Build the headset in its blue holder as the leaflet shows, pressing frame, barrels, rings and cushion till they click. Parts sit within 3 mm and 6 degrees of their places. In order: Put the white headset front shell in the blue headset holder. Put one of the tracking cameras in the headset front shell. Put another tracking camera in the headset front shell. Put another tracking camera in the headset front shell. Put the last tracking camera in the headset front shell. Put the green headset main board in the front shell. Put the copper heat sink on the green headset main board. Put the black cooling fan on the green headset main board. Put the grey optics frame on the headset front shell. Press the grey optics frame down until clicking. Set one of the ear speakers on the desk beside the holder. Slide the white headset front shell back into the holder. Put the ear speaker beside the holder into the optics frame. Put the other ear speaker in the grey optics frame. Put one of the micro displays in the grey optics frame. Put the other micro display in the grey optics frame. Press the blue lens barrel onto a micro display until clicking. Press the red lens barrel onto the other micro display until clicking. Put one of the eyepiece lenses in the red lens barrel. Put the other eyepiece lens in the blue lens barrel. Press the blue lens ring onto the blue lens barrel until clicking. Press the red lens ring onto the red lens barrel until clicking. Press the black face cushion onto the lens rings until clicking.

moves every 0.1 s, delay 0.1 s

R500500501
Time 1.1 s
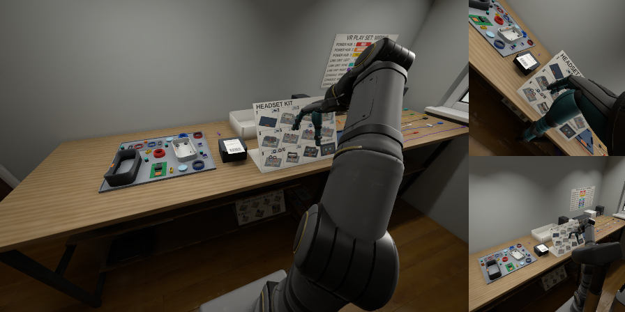C535 R551554354500600500468500595081t513490603i518589604m503590605e529549273 E481536

R500499501
R500496501e500496500
R500491500e500491500
R500486500e500485499
R500480500e500480499
R500475501e500476500
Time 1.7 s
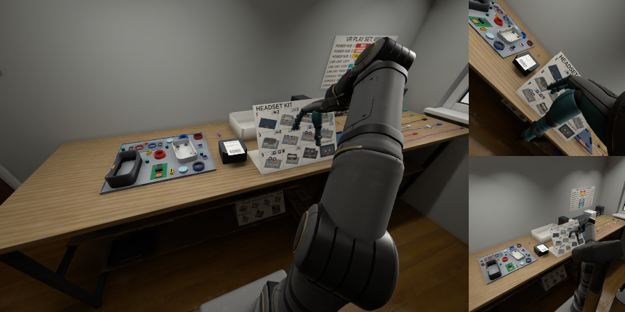C535 R551554354500600500468500595081t513490603i518589604m503590605e529550273 E481536

R500470501e500473502
R500466501e501472505
R500467501e501472504
R500469501e500472502
R500472501e500472500
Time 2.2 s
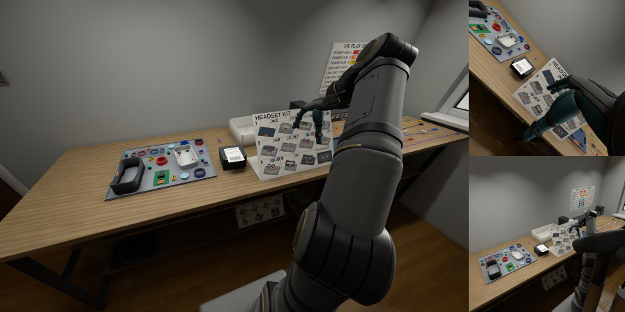C535 R551553354500600500468500595081t513490603i518589604m503590605e529550274 E481536

R500472501e500472500
R500471501e500472501
R500472501e500472500
R500473501e500472499
R500472500e500472500
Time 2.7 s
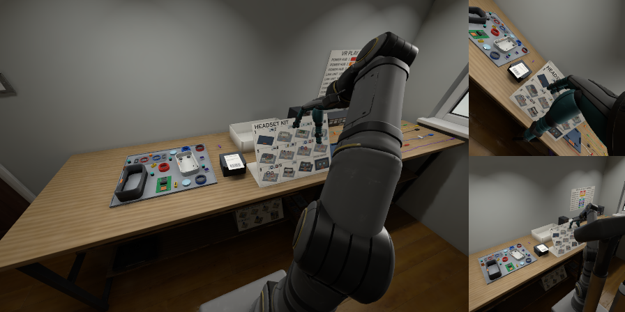C535 R551552354500600500468500595081t513490603i518589604m503590605e529550274 E481536

R500472500e500472500
R500472501e500472500
R500472501e500471500
R500471501e500471500
R500471501e500471500
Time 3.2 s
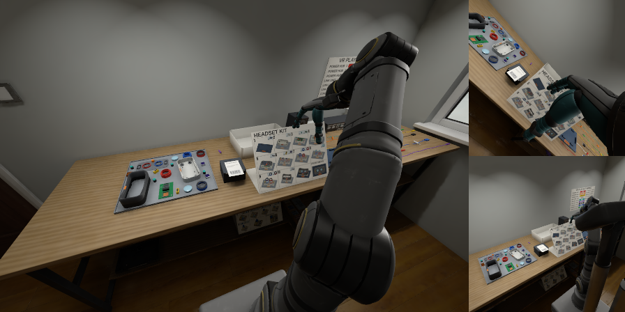C535 R551553354500600500468500595081t513490603i518589604m503590605e529550274 E481536

R500472501e500471499
R500471501e500471500
R500470501e500471500
R501471501e500471500
R501472501e500471500
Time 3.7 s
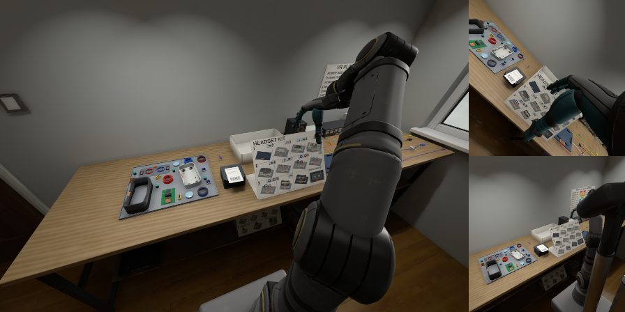C535 R551552354500600500468500595081t513490603i518589604m503590605e529550274 E481536

R500472501e500471500
R500472500e500471499
R500471501e500471500
R500471501e500471500
R500471501e500471500
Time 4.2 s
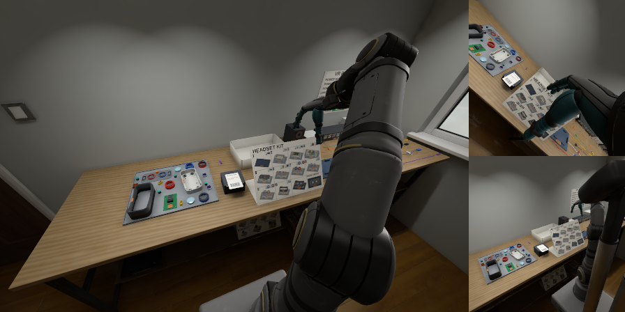C535 R551553354500600500468500595081t513490603i518589604m503590605e529550274 E481536

R500471501e500471500
R500471501e500471500
R500472501e500471499
R500474501e500471498
R500478501e499472495
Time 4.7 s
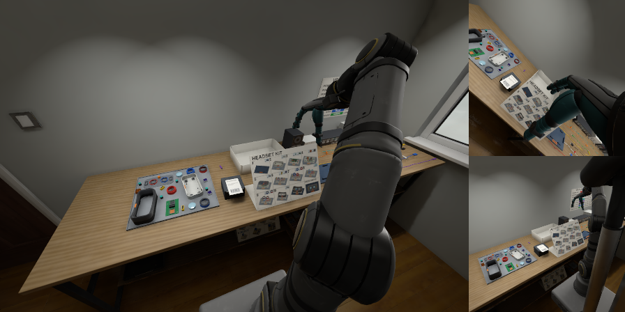C535 R551553354500600500468500595081t513490603i518589604m503590605e529550274 E481536

R500484501e499478496
R500490501e499486497
hold
hold
hold
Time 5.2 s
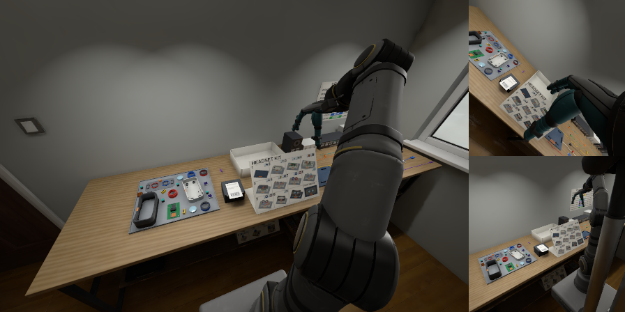C535 R551555354500600500468500595081t513490603i518589604m503590605e529549273 E481536

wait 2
E506508
E523531
E543557
E555573
E549566
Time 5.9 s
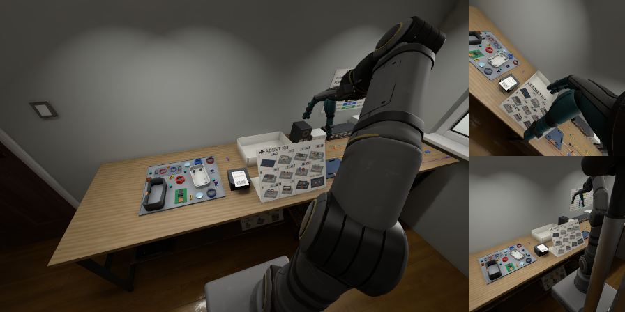C541 R560552351500600500475500597081t513490603i518589604m503590605e532547272 E485542

hold
hold
hold
hold
hold
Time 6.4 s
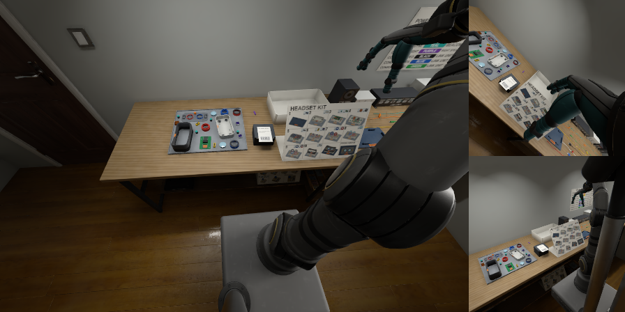C554 R580548342500600500492500600081t513490603i518589604m503590605e539543269 E495555

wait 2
Ri500501500
Rt500495498i500506497m500503498
Rt499488494i500513493m500510495
Rt500483490i500518488m500516490
Rt500484488i500517487m500517488
Ri500511490
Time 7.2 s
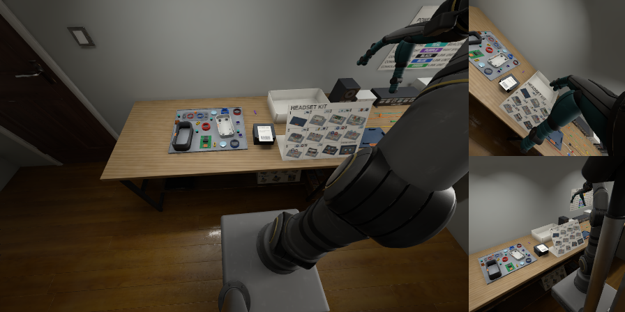C554 R580548342500600500492500600081t512476596i518602597m503602598e539543269 E495555

Rm500506495
Rt500498498i500502498
hold
R497499510500502500500t500504503i500495504m500495504
R491499534500508500500t500510507i500490508m500489508
R484500559500514500500t500509508i500497502m500498501
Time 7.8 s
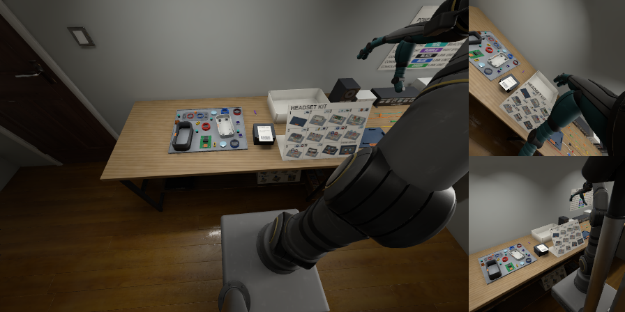C554 R580548342500600500492500600081t513469590i518609590m503609592e539543269 E495555

R479501576500518500500t500498498i500499501m500499501
R476502583500520500500t500498499i500496503m500496503
R474504584501521500500t500499499i500496504m500495504
R473513577501520500500i500495503m500496503
R471529557501517500500t500503502
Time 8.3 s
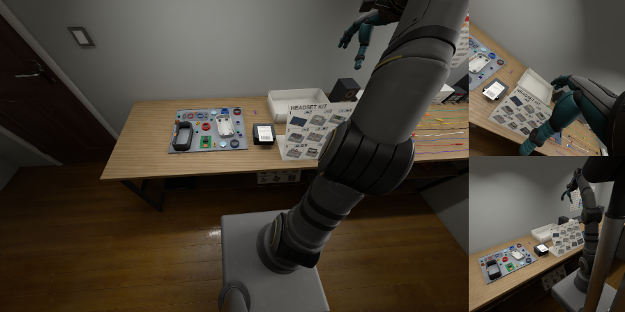C554 R573548368500600499514501599081t513474594i518602597m503601598e542546286 E495555

R470545536501513500500t500504502
R469559513501511500500t500505503i500497502m500497501
R470570497501509500500t501516507i500488505m500492502
R470577487501509500500t500501501i500501500m500501500
R469580483501509500500m500503499
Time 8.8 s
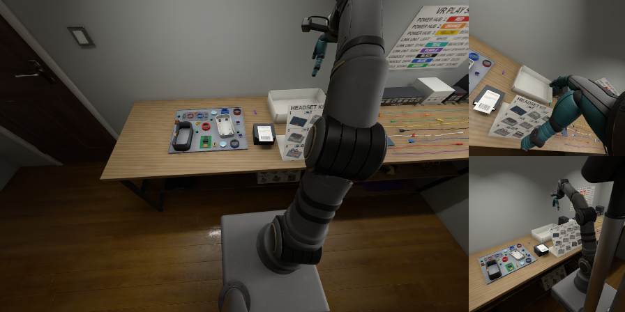C554 R561565382499600499534501594081t513482599i518595600m503597600e537546286 E495555

R469581482500509500500
R468582482500509500500
R469582482499509500500
R469582482500509500500
R470582481500509500500
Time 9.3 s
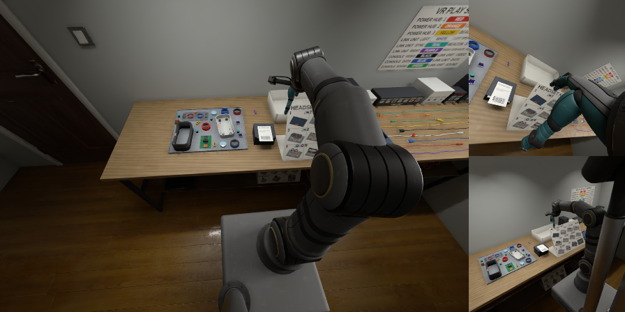C554 R550596376500600500545500589081t513480598i518599599m503600599e535543274 E495555

R469582481500509500500
R469581482500509500500
R471579483499509501500
R478559487
R487535492500504501500
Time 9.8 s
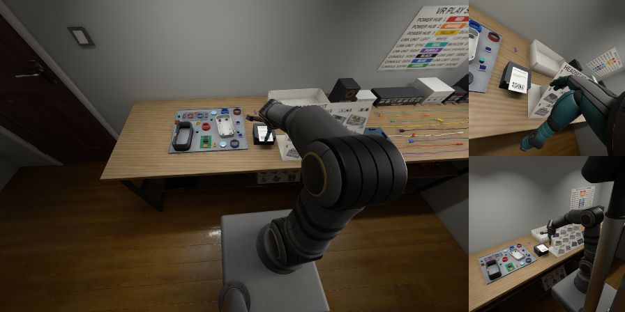C554 R538628369501600500556500583081t513480598i518599599m503600599e533543278 E495555

hold
hold
hold
hold
hold
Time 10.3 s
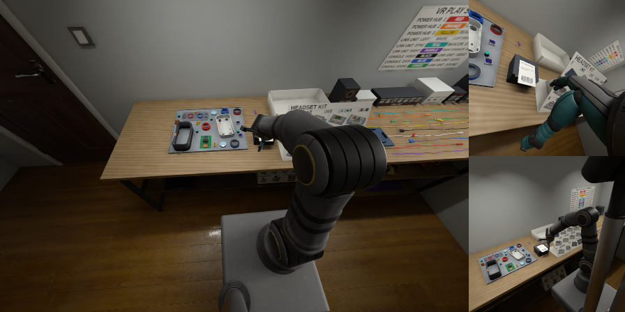C554 R534637367500600500559500581081t513480598i518599599m503600599e532544281 E495555

B507501500
B520502499
B535503498
B547503497
B555504497
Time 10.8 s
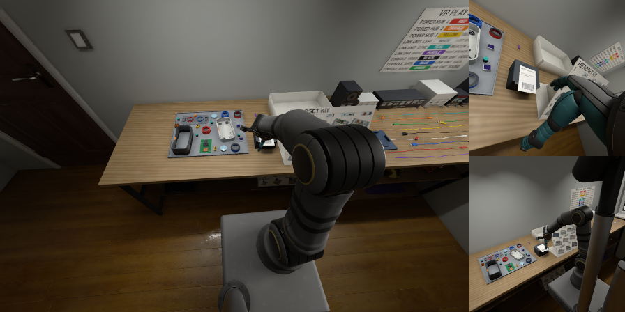C554 R534637368500600500559500581081t513480598i518599599m503600599e532544280 E495555

B558505497
B558505497
B553504497
B545503498
B532502498
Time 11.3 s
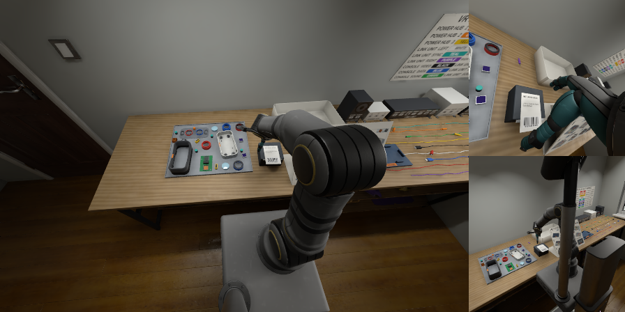C554 R534637367500600500559500581081t513480598i518599599m503600599e532544278 E495555

B517501499
hold
hold
hold
hold
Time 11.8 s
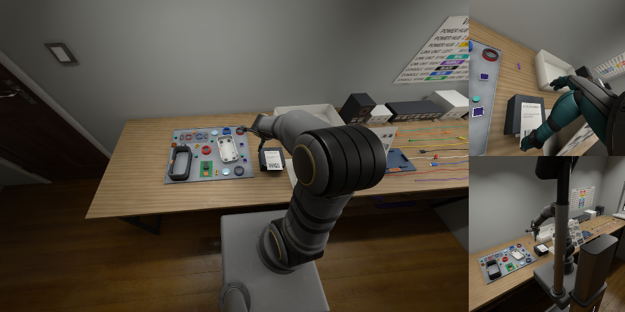C554 R534637367500600500559500581081t513480598i518599599m503600599e532544282 E495555

hold
hold
R481500514500510500500
R462501528500520500500
R445506539500528500500
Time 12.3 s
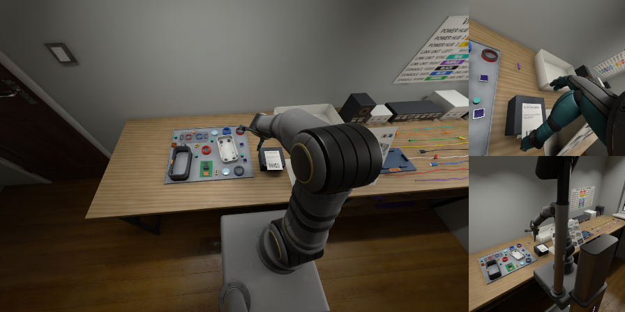C554 R532637369500600500562500578081t513480598i518599599m503600599e531544283 E495555

R438513541500531500500
R439527536500528500500
R443540530500524500500
R448552524501521500500
R452559520501519500500
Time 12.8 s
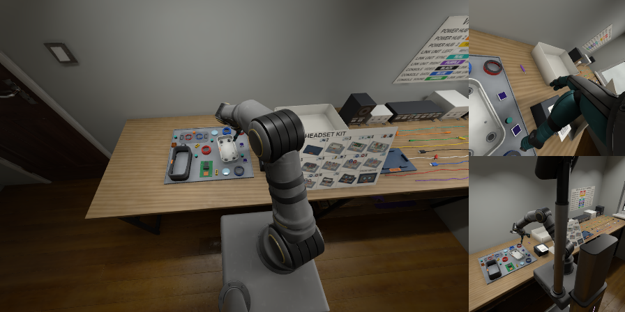C554 R510645383500600499587500550081t513480598i518599599m503600599e518557304 E495555

R455562518501518500500
R458562517501517500500
R464554514501515501500
R472542511501512501500
R482528507
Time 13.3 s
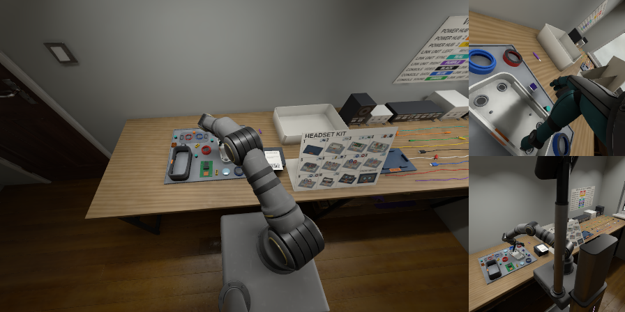C554 R493668390501600500596499528081t513480598i518599599m503600599e505584319 E495555

R490517504501504501500
hold
R498503501
hold
R500500500500500500500
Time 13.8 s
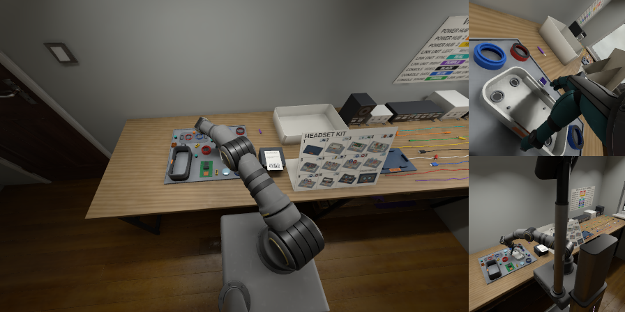C554 R489674392500600500597500523081t513480598i518599599m503600599e502595321 E495555

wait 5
R501499501
R502499501
hold
hold
R501499500
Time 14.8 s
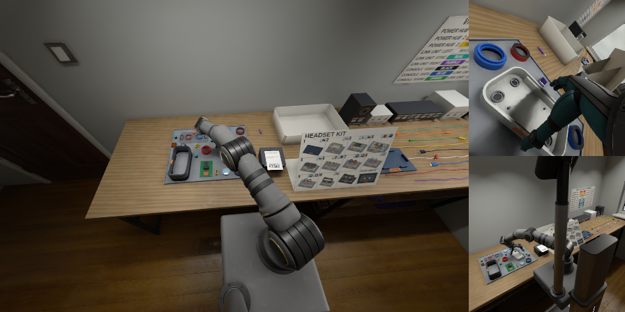C554 R489674392500600500597500523081t513480598i518599599m503600599e502596321 E495555

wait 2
R501504500
R501509500
R500514501
R500515501
R500512500
R501506500
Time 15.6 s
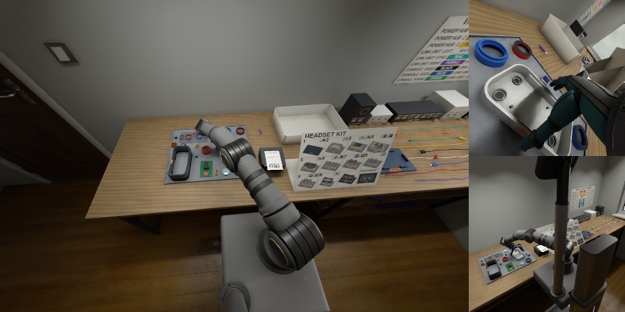C554 R489677392500600500597500523081t513480598i518599599m503600599e501599322 E495555

hold
hold
hold
Rt500502501i500496502m500497502
Rt500505503i500494504m500495503
Ri500494503m500495503
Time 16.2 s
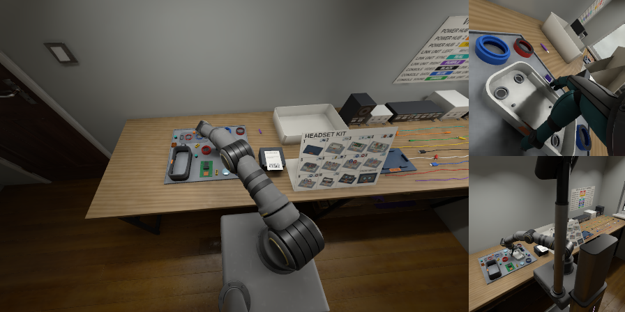C554 R489679392500600500597500523081t513480598i518598599m503599600e501600322 E495555

Ri500493504m500495503
Ri500497502m500495503
R500500500t500502501i500499501m500495503
Ri500499500m500495501
Rt500503501i500495502m500499500
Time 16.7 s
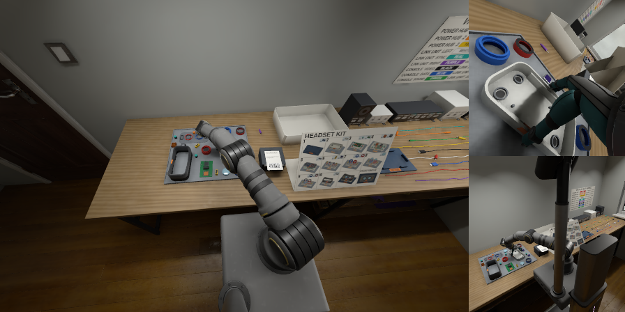C554 R489679392500600500597500523081t513484601i518594602m503592605e501600322 E495555

Rt500509502i500491503m500498500
Rt500516504i500488504m500496501
Rt500519504i500487504m500494501
Ri500486504
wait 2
R501494501
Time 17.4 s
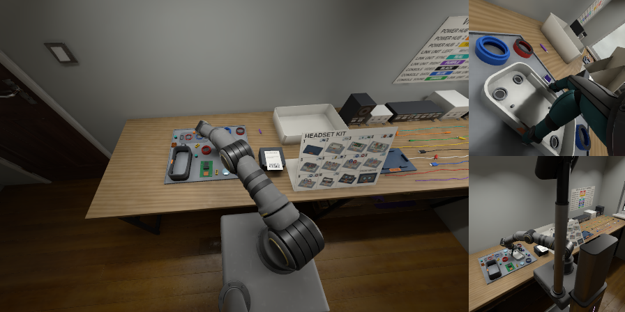C554 R489678392501600501597499523081t513486601i518592603m503590605e501600322 E495555

R501485501
R501463501
R501442500
R501426500
R501419499
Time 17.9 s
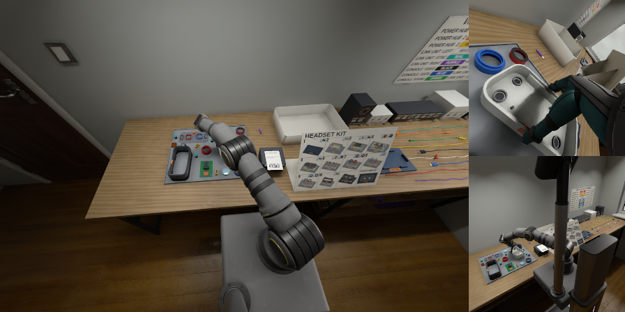C554 R489667392500600501597500523081t513486601i518591603m503590605e502594321 E495555

R501417499
R501421499
R502442499
R502466499
hold
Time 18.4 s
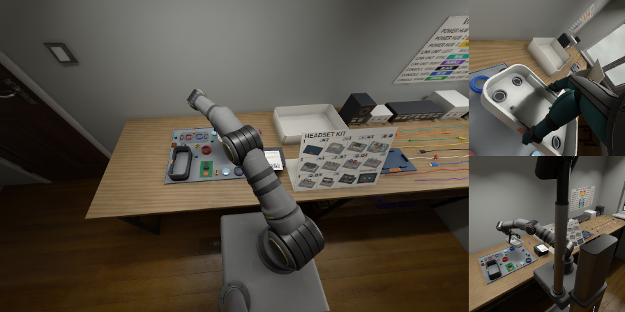C554 R489639392500600501597500523081t513486601i518591603m503590605e504580317 E495555

R501495500
hold
hold
B500499500
B500493500
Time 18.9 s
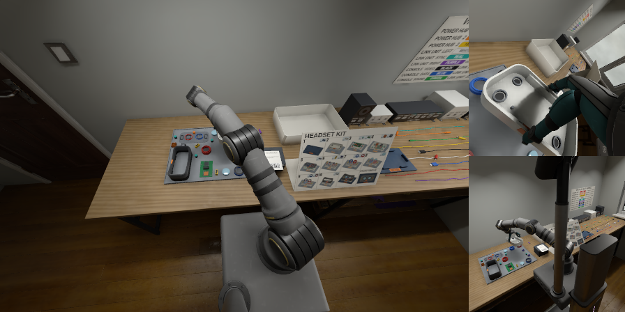C554 R489637392500600500597500523081t513486601i518591603m503590605e504579316 E495555

B500483500
B500470500
B500458499
Ri498488504 B500449499
B501442500
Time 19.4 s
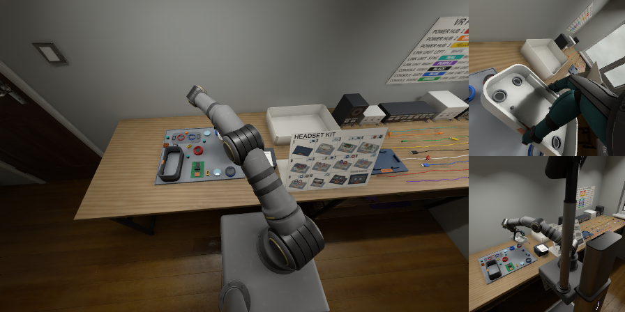C554 R490637392500600500597500523081t513486601i518591603m503590605e502579316 E495555

B501437500
B500435499
B500435499
B500438499
B500445500
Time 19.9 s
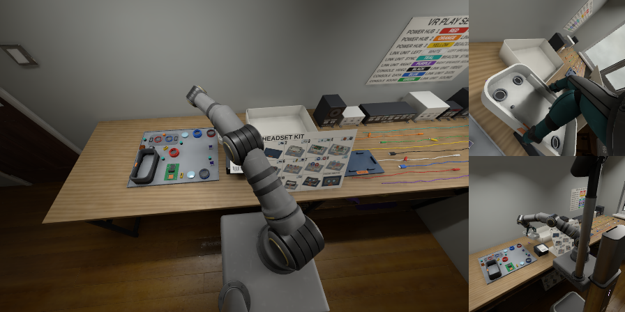C554 R489637392500600500597500523081t513486601i517591603m503590605e501579316 E495555

R500499500 B500453500
B501463500
B501475499
B500487499
hold
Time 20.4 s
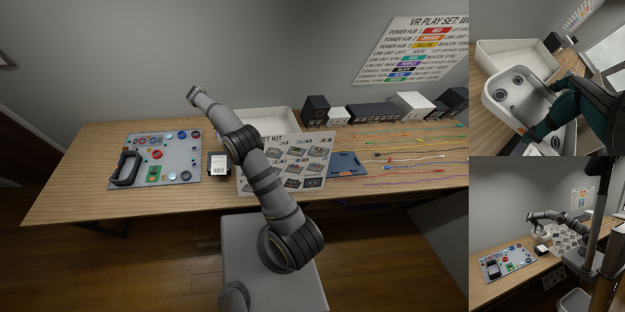C554 R489637392500600500597500523081t513486601i517591603m503590605e503579316 E495555

hold
hold
hold
R512479506500498500500
R523462513500496500500
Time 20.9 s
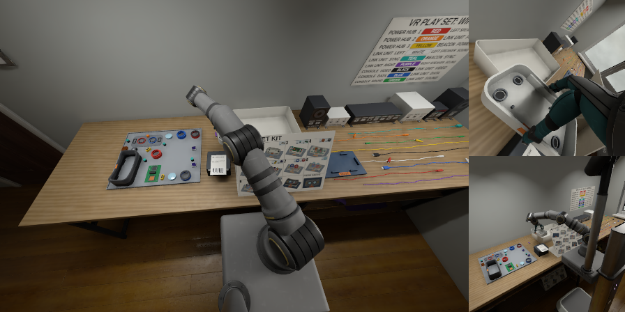C554 R489637392500600500597500523081t513486601i517591603m503590605e504579316 E495555

R542460524500490500500
R557471533500485500500t499517504i500488504m501494501
R567485540500481500500
R572493542500479500500
R575496539500478500500
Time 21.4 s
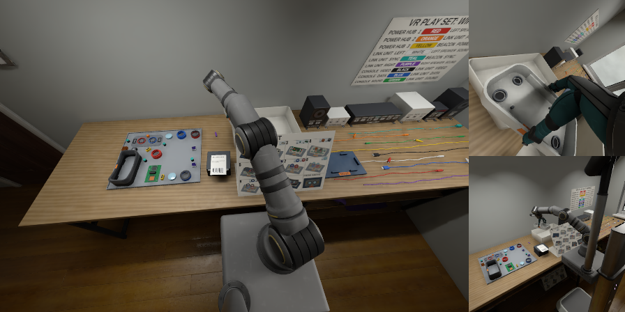C554 R507626403500600500592500539081t512485601i518591603m504590605e512574317 E495555

R578497535501478500500
R581498528501478500500
R583499521501479500500
R584499515501479499500
R585499510501480499500
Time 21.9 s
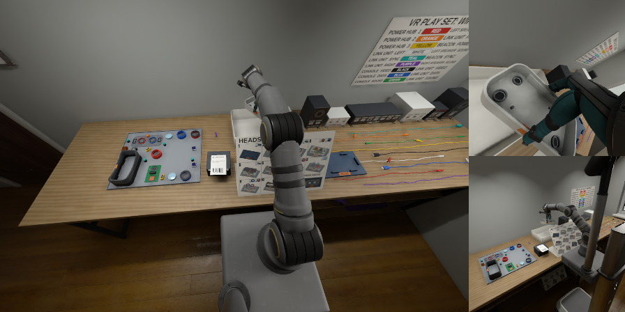C554 R537625415500600499577501564081t512486602i518591603m504590605e527570319 E495555

R586499506501480499500
R586498502501480500500
R585498494501480500500
R584498487501480500500t501518504
R582498479501480500500e554497479
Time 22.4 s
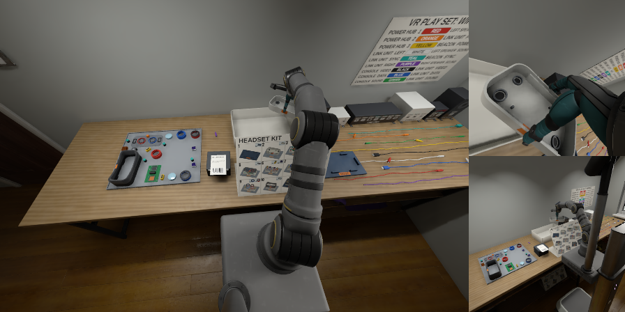C554 R570625416500600500557500582081t512486602i518591603m504590605e544567316 E495555

R581499473500480500500e555500476
R580498469500480499500e555504474
R578499466500480499500
R576500461501480500500
R573501455501479500500
